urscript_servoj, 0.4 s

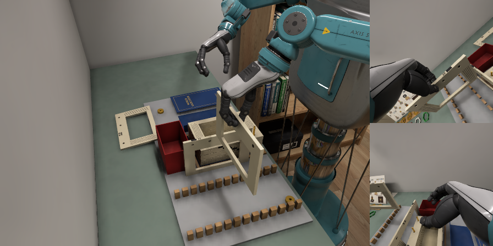R joints 62 51 -65 130 36 -56 109, 461 -63 287, 12 76 -64, 99 -16 0, 45, tips 15 17 124, 24 77 125, 7 77 125. L joints 115 52 -101 109 72 -72 61, 522 234 335, 0 0 -100, -100 -1 0, 3, tips 15 -39 125, 23 -57 125, 6 -56 126. Torso joints 399. Base. Camera 756 698 748, -18 -75 -64, -96 28 -5
servoj([1.0804, 0.8885, -1.1263, 2.2764, 0.6315, -0.9739, 1.8941]) # right
rq_move(134) # right
set_thumb([0.015, 0.017, 0.124]) # right
set_index([0.024, 0.077, 0.125]) # right
set_middle([0.007, 0.077, 0.125]) # right
servoj([2.0022, 0.9123, -1.7656, 1.9044, 1.2582, -1.2495, 1.0660]) # left
rq_move(248) # left
set_thumb([0.015, -0.039, 0.125]) # left
set_index([0.023, -0.057, 0.125]) # left
set_middle([0.006, -0.056, 0.126]) # left
set_torso([0.399])
set_base([0.000, 0.000, 0.0000])

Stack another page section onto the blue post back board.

servoj([0.8343, 0.6879, -1.1053, 2.3102, 0.1087, -1.0582, 2.2454]) # right
set_index([0.023, 0.077, 0.125]) # right
servoj([2.0340, 0.7353, -1.7550, 1.8206, 1.2555, -1.4127, 1.3299]) # left
rq_move(255) # left
set_thumb([0.017, -0.059, 0.117]) # left
set_index([0.022, -0.048, 0.122]) # left
set_middle([0.006, -0.047, 0.122]) # left
